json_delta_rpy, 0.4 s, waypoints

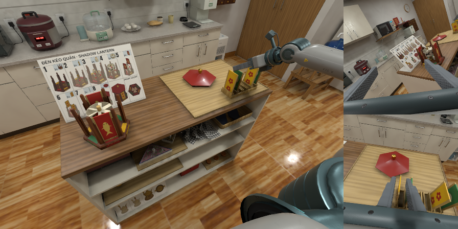R 616 -672 193, 79 1 -61, 1 -100 0, 27. L 464 474 293, 75 -66 -7, -64 -70 -32, 128. Base. Head -28 45. Camera 125 -38 581, 63 -33 -70, -46 -89 0

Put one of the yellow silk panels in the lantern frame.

{"right": {"position": {"x": 30.1, "y": 1.1, "z": -44.7}, "grip": 0.15}, "left": {"position": {"x": 0.3, "y": -0.1, "z": -0.1}}, "base": {"forward": 0.0, "left": 0.1, "turn_left": 0.0}}
